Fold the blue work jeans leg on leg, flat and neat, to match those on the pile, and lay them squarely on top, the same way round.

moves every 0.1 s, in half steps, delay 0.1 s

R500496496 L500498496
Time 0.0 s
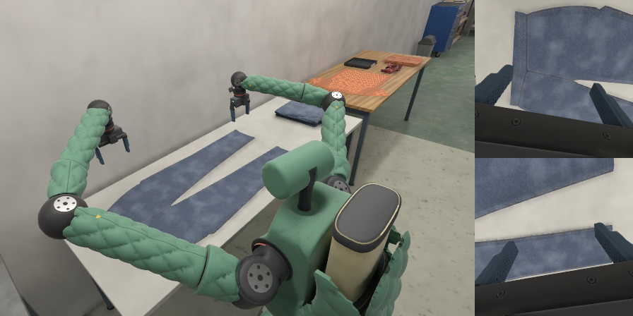C534 R495677619500600500567500575110e615644583 L359663506500600500567500575110e380629381

R508490503500504500500
R519482511502510500500
R531476518502516500500
R537472521502518500500
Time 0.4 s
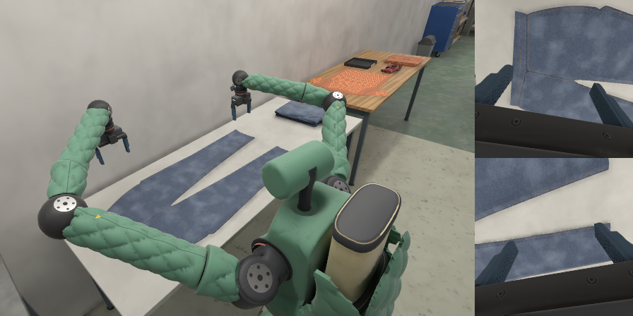C534 R497675621500600501570500571110e616644583 L359663505500600500567500575110e380629382

R540468525504522500500
R544464527504524500500
R548464529504524500500e510494495
R550462534504526500500e513492493
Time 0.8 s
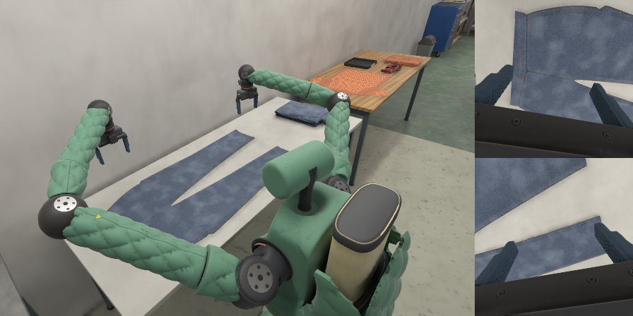C534 R506669627500600502581499559110e621645582 L359663505500600500567500575110e380629381

R554458534504528500500
R556458534504530500500
R558456538504530500500
R559456538504530500500
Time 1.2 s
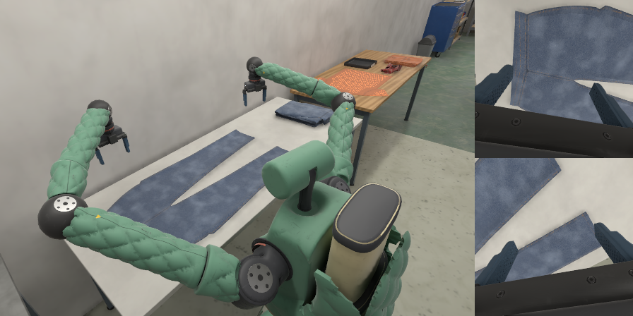C534 R518661635500600505591498541110e626645580 L359663505500600500567500575110e380629381

R559454538504530500500e506492494
R560456536504530500500e504488494
R560454536504532500500e500488496
R559456538504532500500e498492496
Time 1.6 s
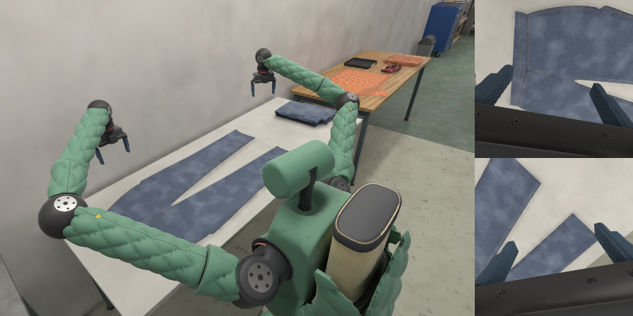C534 R531652644501600507598498519110e630644578 L359663505500600500567500575110e380629381

R558456538506530500500e496490498
R558456536506530500500e494488498
R556456534504528500500
R554458534504528500500
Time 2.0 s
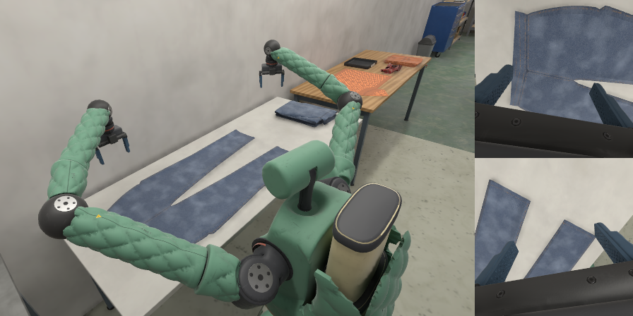C534 R543643653502599510600499497110e632642577 L359663505500600500567500575110e380629381

R552460534504528500500
R548464529504526500500
R546464527504524498500
R541468523504520498500
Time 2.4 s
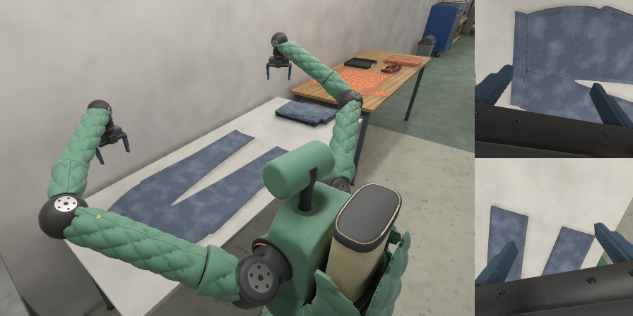C534 R554636660503599511597499477110e632641576 L359663505500600500567500575110e380629381

R537470521504518500500
R533474518502518500500e484480497
R523480512502512500500
R510488503
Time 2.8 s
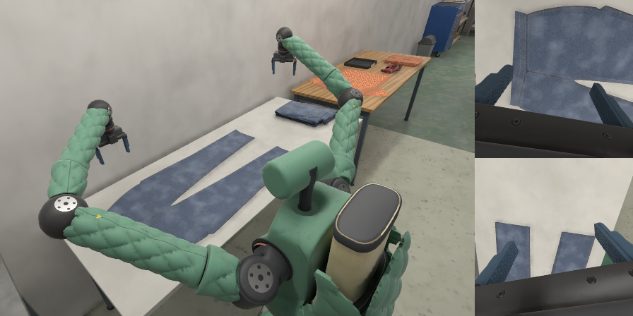C534 R561631665505599512593500464110e632638575 L359663505500600500567500575110e380629381

hold
hold
hold
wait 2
R501492492
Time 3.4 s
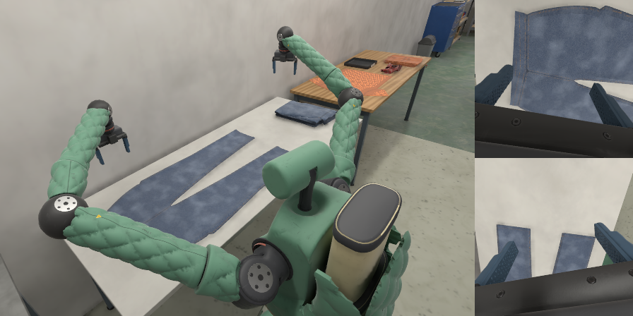C534 R562630666505599513593500463110e632637575 L359663505500600500567500575110e380629381

hold
hold
hold
R490504495500502500500 L496502496500506500500
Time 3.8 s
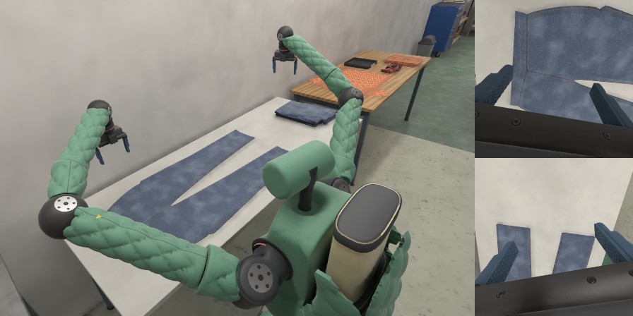C534 R562630665505599513593500463110e632637574 L359663505500600500567500575110e380629381

R478510492500504500497 L494506496500514500497
R470516492498504500500 L490510495500518500500
R468518494498504502495 L488512493500520500494
R466522494498504502500 L488514493500522500500
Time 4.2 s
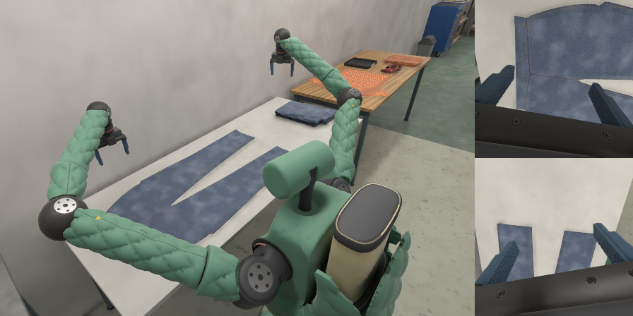C534 R557633665505599512592500461105e631637575 L357665505500600500574500567104e380630381

R465522492498504502497 L488514493502524500500
R461524491498504502500e473496508 L486514493502526500500
R459526491498504502497 L486516493500528500495
R455528491498506502500 L484516493500530500500e495516516
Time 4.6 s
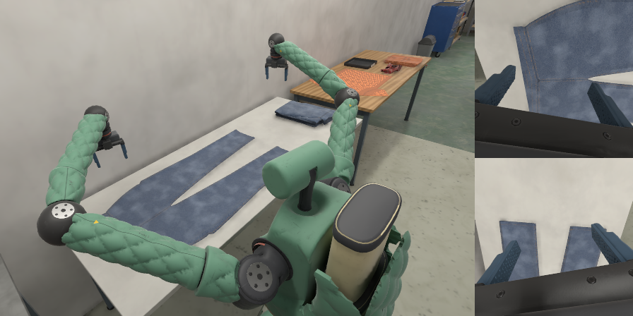C534 R549639664505599510591500458099e628638576 L354669504500600500585500553099e378634380

R452532493498506502500 L484518493500530500500e495516514
R452532493498506502500 L484518493500530500500e493520514
R453532491498506502495 L483520491500532500494e491524513
R449532490498506502500 L483520491500534500500e493522514
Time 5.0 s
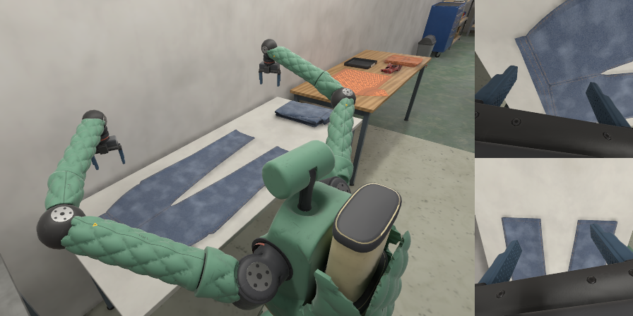C534 R539647663504600508589500454094e624638578 L351673503500600500595500532093e377637380

R449530490498506502497 L483520491500532500500
R451532491498506502500 L482520493500532500500
R451534491496506504497 L482520493500534500495
R450534493496506502500 L484518493500534500500
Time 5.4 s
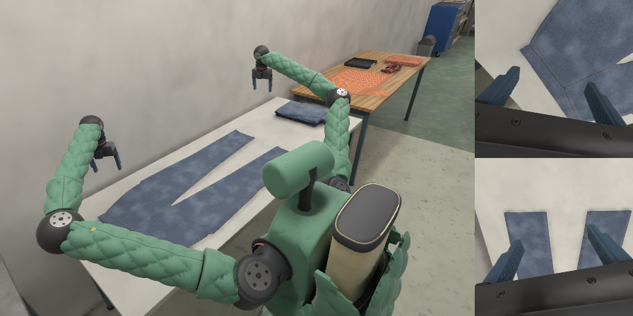C534 R528655662503600506586500450088e619639580 L347678502500600500600500507088e375640379

R450530493498506502497 L484518493502532500497
R451530491498506502500 L482518493502530500500e495518514
R453530491498506502500 L483518491500530500500e495516516
R454528493498504502500 L484516493500530500500e495518516
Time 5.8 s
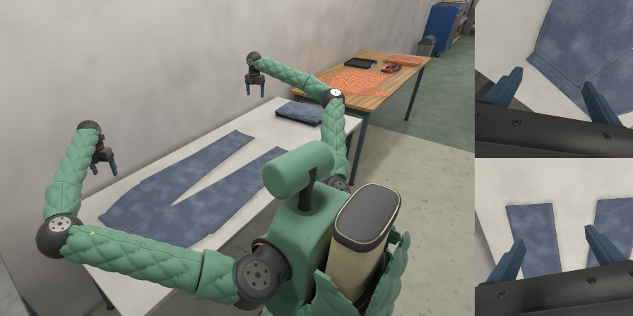C534 R517662661503600503584500446085e613640582 L343683501500600500599500484085e374644378

R459528491498504502495 L486518493500528500495e495520516
R461528491498506502500 L486518493500526500500e495522518
R460524493498506502500 L486514493500526500500e497516516
R462522493498504502500 L488512493500524500500e497516516
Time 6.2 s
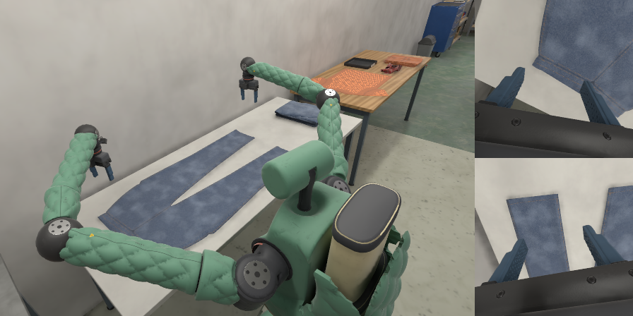C534 R508669660502600501582499443080e607641584 L340687501500600500593500464080e373647378

R466520494500504502497 L490510493500522500497
R472516494500504502500 L490510493500518500500
R476512494 L492508495502514500500
R486506495 L494506496502510500500
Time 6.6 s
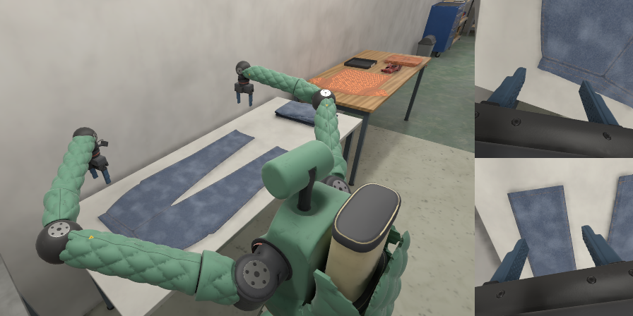C534 R501674659501600500580500440077e603642585 L337690500500600500586499450077e372649378

L498500496500504500500
hold
hold
hold
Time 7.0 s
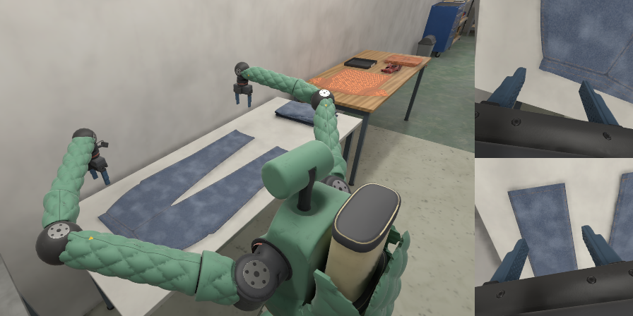C534 R500675659501600500580500440077e602642585 L337690500500600500585500447077e372650378

hold
L500498496
L500496494
hold
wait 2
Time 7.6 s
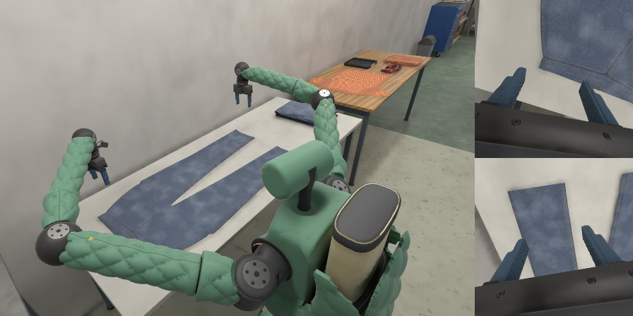C534 R500675659501600500580500441077e602642585 L337690499500600500585500447077e372650377

R492508505500502500500 L498508500
R481522517500502500497e453504507 L496522502500502500497
R474536524500502500500e443508510 L494532504500504500500
R472540526500502500500e439514512 L494536504500506500500
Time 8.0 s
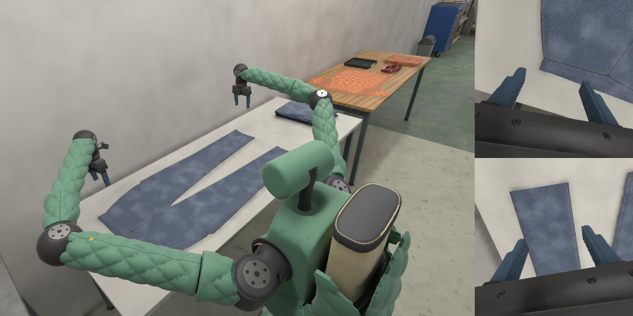C534 R497679662501600500580500440075e599642586 L336693500500600500584499446076e372651378

R470548528500502500497 L496540502500506500497
R470552530500504500494 L496542502502506500494
R468556530 L494544502502506500500e497522518
R468560530502502502500 L494548502500506500500
